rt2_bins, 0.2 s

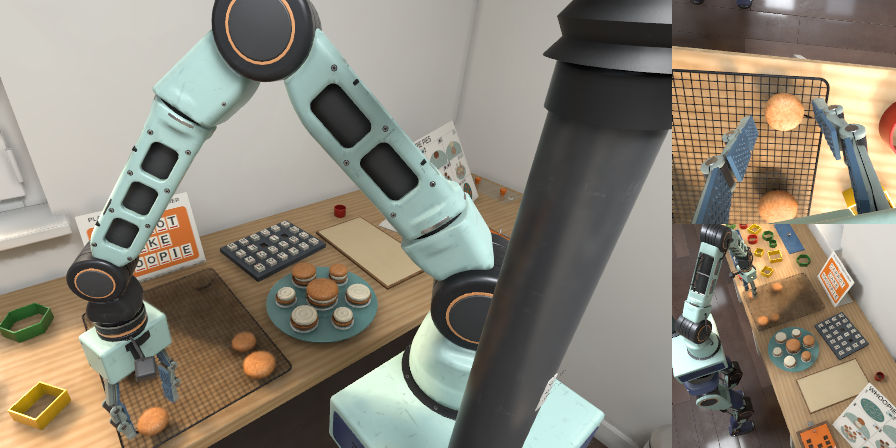R 336 350 61, 1 1 -100, -34 94 1, 65. Base. Camera -157 360 647, 69 -53 -50, -59 -80 3

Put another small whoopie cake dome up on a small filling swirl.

0 128 128 124 128 128 128 134 128 128 128
